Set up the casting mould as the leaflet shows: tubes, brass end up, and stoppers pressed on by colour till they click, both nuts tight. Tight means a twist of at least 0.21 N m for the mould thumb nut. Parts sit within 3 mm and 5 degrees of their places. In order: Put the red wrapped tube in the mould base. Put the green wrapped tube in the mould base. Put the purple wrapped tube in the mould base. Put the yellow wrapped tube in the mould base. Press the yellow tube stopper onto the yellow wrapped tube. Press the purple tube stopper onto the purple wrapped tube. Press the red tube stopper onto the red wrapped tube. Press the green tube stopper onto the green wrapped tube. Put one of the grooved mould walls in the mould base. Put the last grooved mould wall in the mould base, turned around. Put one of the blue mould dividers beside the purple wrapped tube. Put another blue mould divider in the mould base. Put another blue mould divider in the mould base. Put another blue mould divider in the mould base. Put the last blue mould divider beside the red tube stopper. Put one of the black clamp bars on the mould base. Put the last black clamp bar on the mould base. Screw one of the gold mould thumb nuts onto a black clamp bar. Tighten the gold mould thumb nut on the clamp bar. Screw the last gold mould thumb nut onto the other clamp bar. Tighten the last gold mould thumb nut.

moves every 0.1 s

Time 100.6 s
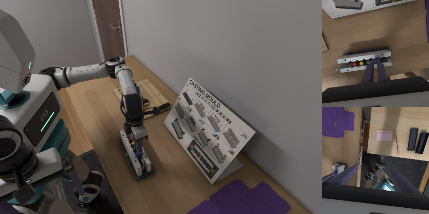C542 R432633300500600500415500447128e387599251 L475681381500600499545499411013e448621449

L495495547500499500500
L494498556
L494499559
L493500559500499501500
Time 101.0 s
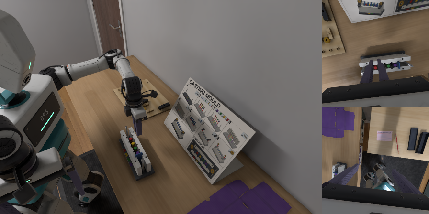C542 R432633300500600500415500447128e387599251 L472680405501600499546499411017e442622471

L493501559
L494500559501499501503e470501545
L494500559501498501500
L494500559
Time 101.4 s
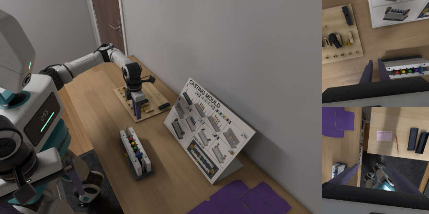C542 R432633300500600500415500447128e387600251 L469680432500600499548499412020e428624491

L494500559501499500500
L494499559501499500500
L493499559
L493500559501499501505
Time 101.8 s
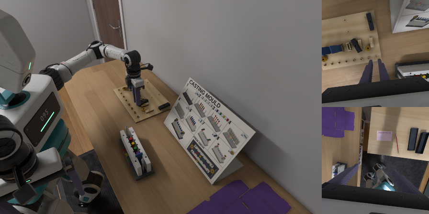C542 R432633300500600500415500447128e387599251 L466680458501600499549499413020e412627505

L494500558501498501500
L494500559
L494500559501499500500
L494500557501499500505
